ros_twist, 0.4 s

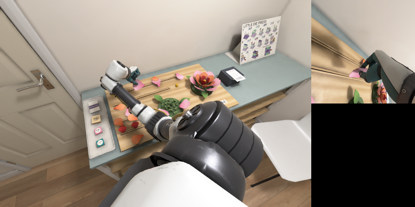R 480 -457 137, -29 -30 -91, 69 -72 2, 0, tips 13 37 123, 17 50 125, 7 45 64, -10 42 56, -22 42 51. Base. Head -53 53. Camera 37 -63 691, 36 -48 -80, -80 -60 0

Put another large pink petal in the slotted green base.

twist: {linear: {x: -0.118, y: -0.027, z: -0.011}, angular: {x: 0.88, y: 0.19, z: 0.28}}
gripper: {position: 0.000}
thumb: {thumb_x: 0.004, thumb_y: 0.014, thumb_z: -0.005}
index: {index_x: 0.003, index_y: -0.016, index_z: -0.007}
middle: {middle_x: 0.000, middle_y: 0.000, middle_z: 0.000}
ring: {ring_x: 0.000, ring_y: 0.000, ring_z: 0.000}
little: {little_x: 0.000, little_y: 0.000, little_z: 0.000}
cmd_vel: {linear: {x: 0.000, y: 0.000}, angular: {z: 0.000}}
head: {pan: 0.00, tilt: 0.00}
